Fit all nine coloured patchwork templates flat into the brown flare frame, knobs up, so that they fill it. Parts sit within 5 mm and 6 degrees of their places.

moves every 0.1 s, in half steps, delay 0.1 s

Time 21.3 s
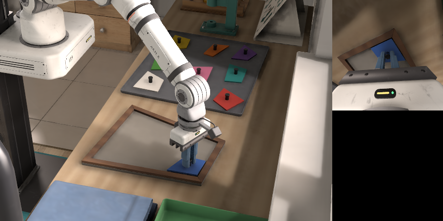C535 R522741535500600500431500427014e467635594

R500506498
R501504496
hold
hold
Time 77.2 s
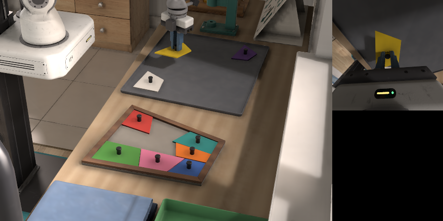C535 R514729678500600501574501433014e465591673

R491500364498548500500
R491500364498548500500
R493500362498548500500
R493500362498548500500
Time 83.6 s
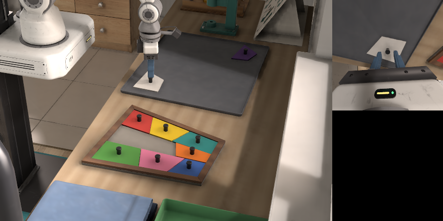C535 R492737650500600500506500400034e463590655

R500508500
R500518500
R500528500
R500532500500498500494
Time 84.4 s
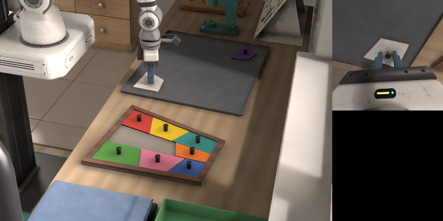C535 R492744650500600500507500400028e469595654

hold
R500500500500500500472
hold
hold
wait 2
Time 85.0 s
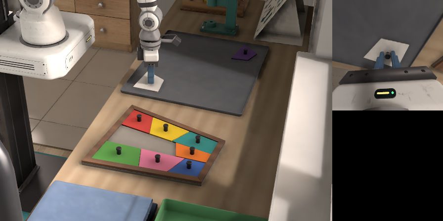C535 R492744650500600500507500400016e469595654

hold
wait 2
R498492500
R498482498500502500500
R498464486500508500500
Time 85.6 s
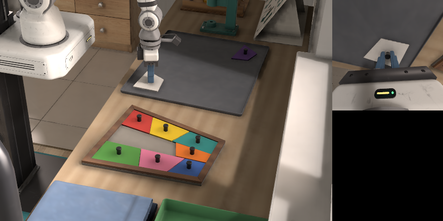C535 R492743650500600500507500400014e469595654

R496448470500518500500
R490440439500536500500
R485444409500552500500
R483462381500568500500
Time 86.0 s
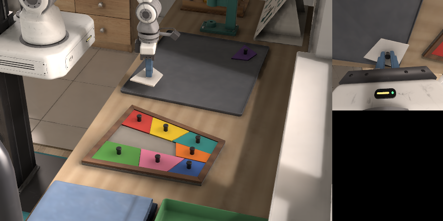C535 R491733642500600500488500401014e460588651

R482482367500576502500
R481494361500580502500
R479500362500580500500
R479500362498580500500
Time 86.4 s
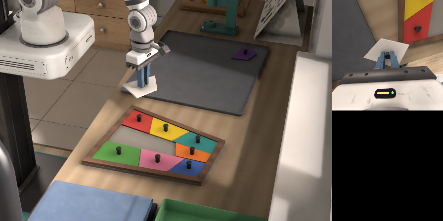C535 R487729615500600501439501421014e452586637

R481502361498580500500
R481504361498580502500
R481508365498578500500
R484520383498568500500
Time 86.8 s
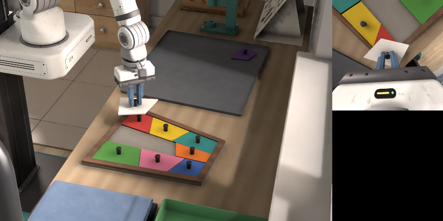C535 R482729587500600501406500466014e448590622

R486532405498554500500
R490542439498536500500
R496542468500520500500
R499530490
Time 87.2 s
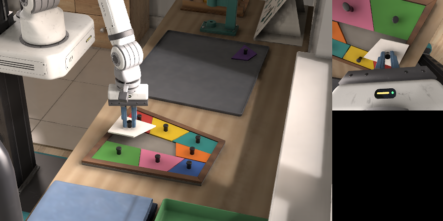C535 R479736570500600500400500500014e447597609

R500516498
R500506500
hold
R500500500
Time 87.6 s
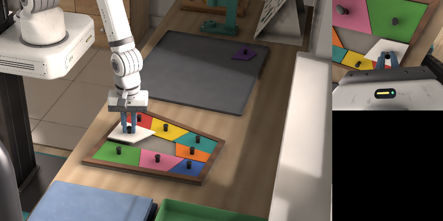C535 R479739569500600500400500502014e449600606

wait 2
R500502500
R500506500
R498510500
R498512500
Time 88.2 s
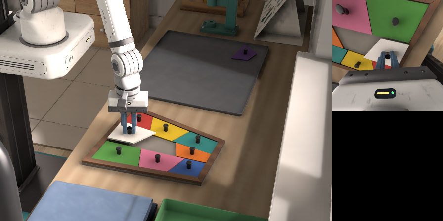C535 R479740569500600500400500501014e449601606

R500510500
R500508500
R500506502
R499504504
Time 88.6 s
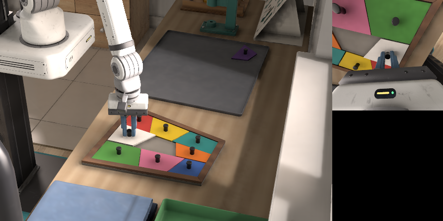C535 R479742569500600501400500501014e450602605

hold
R498500502
hold
hold
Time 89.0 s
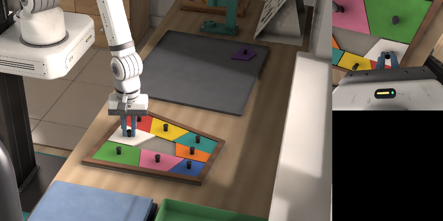C535 R479743570500600500400500501014e450602605

R500502500500500500512
hold
R500500500
hold
R498496500500500500508
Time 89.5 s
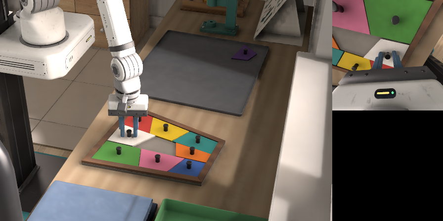C535 R479743570500600500400500501026e450603605

R500490500
R502474504
R507454509
R520444528500498500500
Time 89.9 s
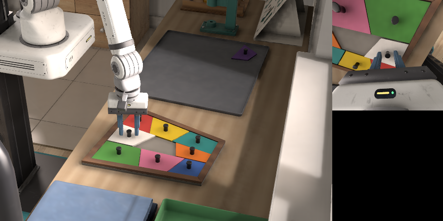C535 R479741570500600500400500501034e449601606

R539444554500496500500
R558460579500494500500
R573478600500494500500
R580492611500494500500
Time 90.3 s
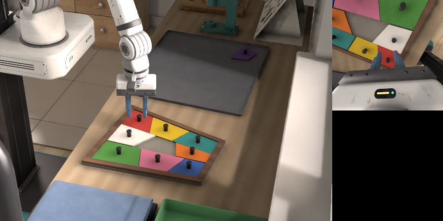C535 R486730580500600500400500499034e450594616

R585498615500494500500
R583500615502492500500
R583502615502492500500
R585500615502492500500
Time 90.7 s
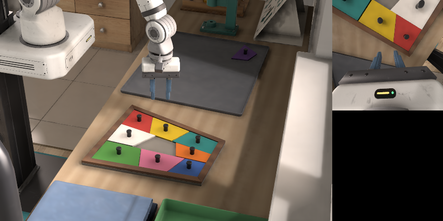C535 R503729603500600500400500494034e459593630

R585500617502494500500
R585500617502492498500
R583502617502492498500
R585500615500492498500
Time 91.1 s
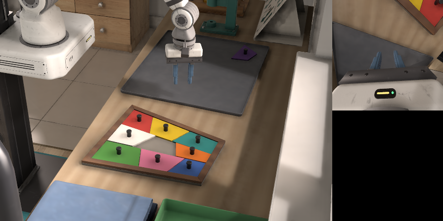C535 R521729626499600500401499489034e468596643

R585500615500494500500
R585500615502494500500
R583500615502492500500
R583500615502492498500
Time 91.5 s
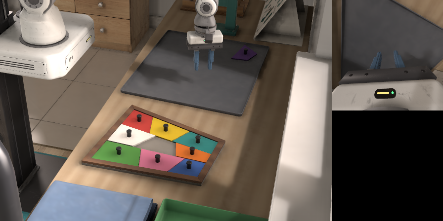C535 R539729649499600499401499484034e476602656

R585500617502492498500
R585500615502494500500
R585500615500494500500
R583500615500492500500
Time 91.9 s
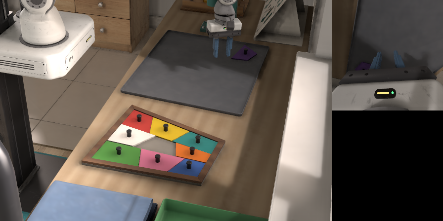C535 R556729672500600500402500479034e484612668

R581500615502492498500
R575506604502494498500
R565516589502494498500
R548528565
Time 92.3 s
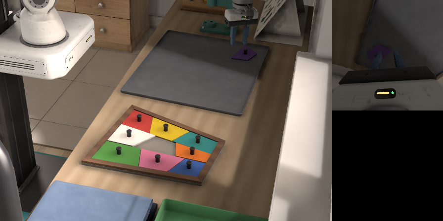C535 R573729695500600500403500474034e492628680

R529536537
R512532515500498500500
R505520505
R500510502
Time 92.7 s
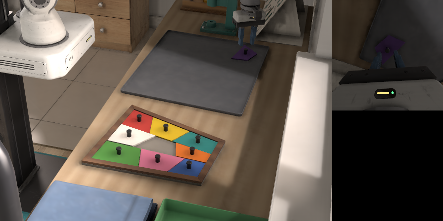C535 R581736704500600500404500472034e496642685

hold
R500500498
hold
hold
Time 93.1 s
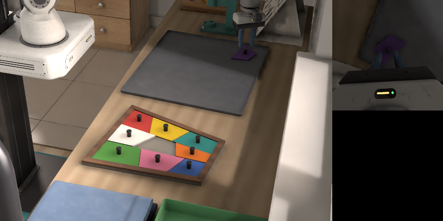C535 R581737705500600500404500471034e497643685

hold
R498504500
R498512500
R500524500
R500532500500500500494
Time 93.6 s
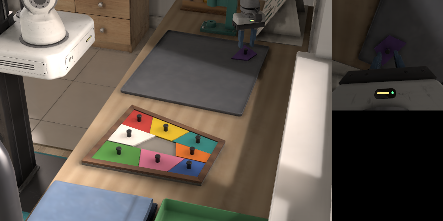C535 R581738704500600500404500471034e497644685

R500528500
R500520500
R500508500
hold
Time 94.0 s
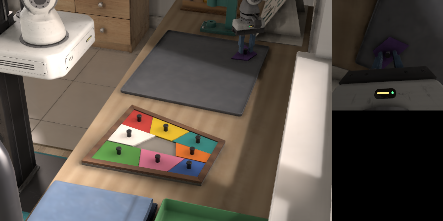C535 R581744704500600500404500471028e498648686

hold
R500498500500500500472
R500500500
hold
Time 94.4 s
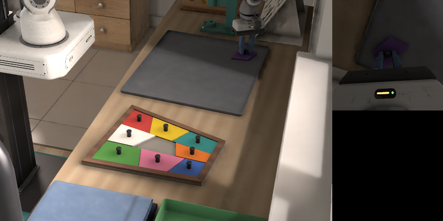C535 R581744704500600500404500471020e498648686

hold
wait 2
R498494500
R498484498
R495464489500498498500
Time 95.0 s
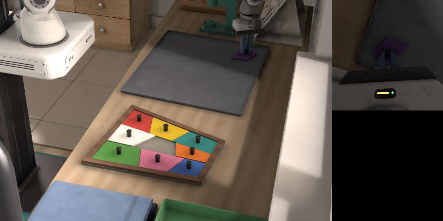C535 R581744704499600500404499471014e498648686

R487446473500492498500
R471436447500482500500
R458442421500472502500
R447460396500466500500
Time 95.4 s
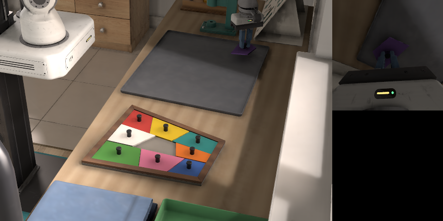C535 R578734699500600500406500465014e495636682

R439478385500462500500
R437490379500458500500
R437496379498458502500
R437500379498458502500
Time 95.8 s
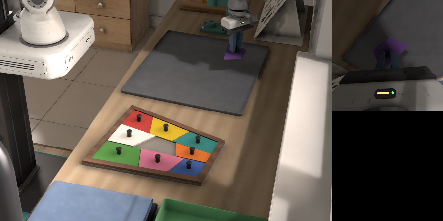C535 R566729677501600501419501442014e488618670

R437500379498458500500
R436500377498458500500
R436498377498458500500
R437500379500458502500
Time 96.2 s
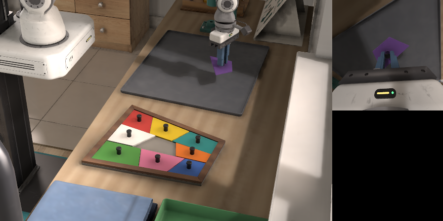C535 R552729652501600500440501420014e482608657

R437500379500458500500
R437500379498458500500
R437498379498458500500
R437498379498458500500
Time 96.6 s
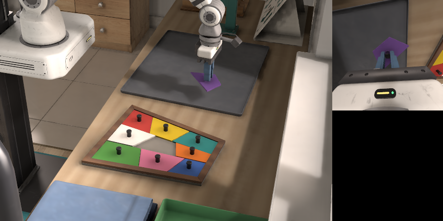C535 R538729627501600501466501406014e475603644

R437500379498458500500
R437500379498458500500
R437500379498458502500
R436500377498460502500
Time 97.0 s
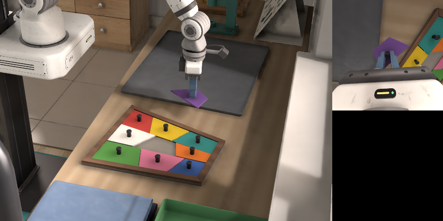C535 R525729602501600500496500400014e469601630

R437500379498458500500
R437502381500458500500
R439506385500460500500
R447520400498466500500
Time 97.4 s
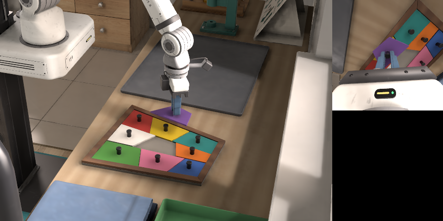C535 R511729578500600501525501403014e461602617

R458532421498472500500
R474540451498482500500
R487540473498492500500
R497528490
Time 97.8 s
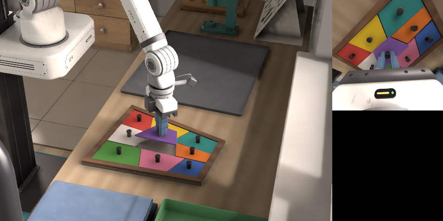C535 R502735561500600501544501410014e458608606

R500516498500498500500
hold
R500502502500500500500
hold
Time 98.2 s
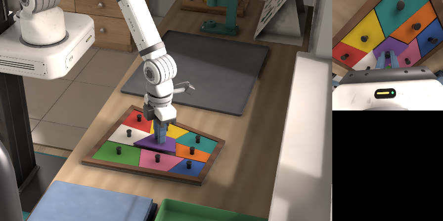C535 R501739560500600500546500411014e459610604

hold
R498502500
R498506500
R498510500
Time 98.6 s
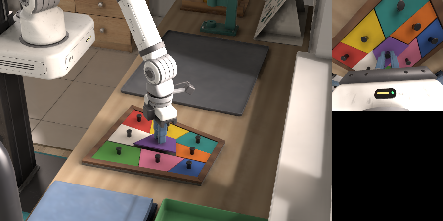C535 R501739560500600500545500411014e459611604

R500510500
R500510500
R500508500
R500506500
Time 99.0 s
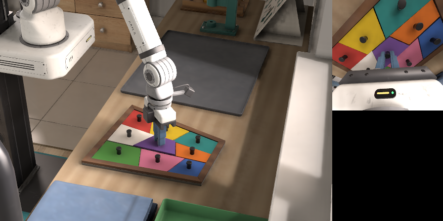C535 R501742560500600500545500411014e460612604

R500504500
hold
hold
R498502500500500500512
hold
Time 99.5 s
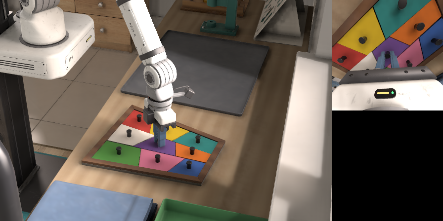C535 R501743560500600500545500411014e460612603

hold
hold
R500494500500500500508
R500488500
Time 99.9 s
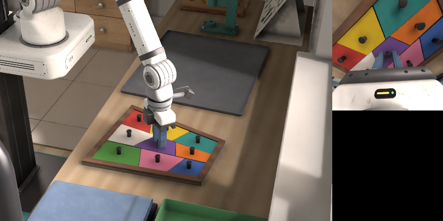C535 R501743560500600500545500411026e460613603

R498474502
R495454507
R484434516
R468424532
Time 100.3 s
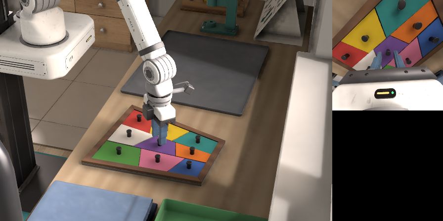C535 R501738560500600500545500411034e458609605

R446420553
R426420574
R416420585
R410422590
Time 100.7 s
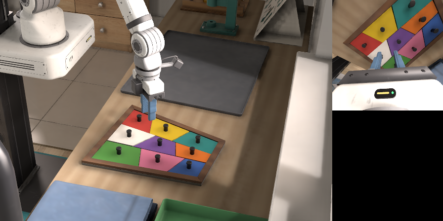C535 R491722571500600500545500411034e448593616

R419430580
R433444565
R455464544
R477484523
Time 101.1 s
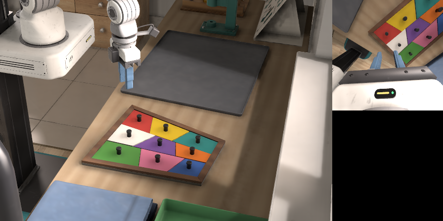C535 R475707587500600500545499411034e432579632

R491496509
hold
hold
hold
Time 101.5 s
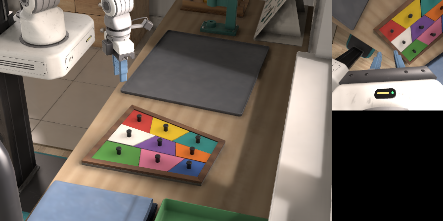C535 R472705590500600500545500411034e429577635

hold
hold
hold
hold
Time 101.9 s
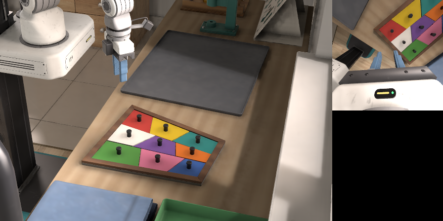C535 R472705590500600500545500411034e429577635

hold
hold
hold
hold
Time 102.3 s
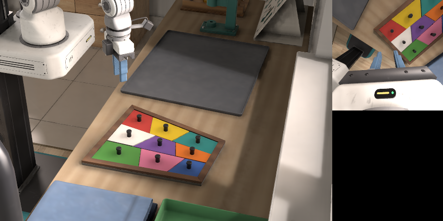C535 R472705590500600500545500411034e429577635

done
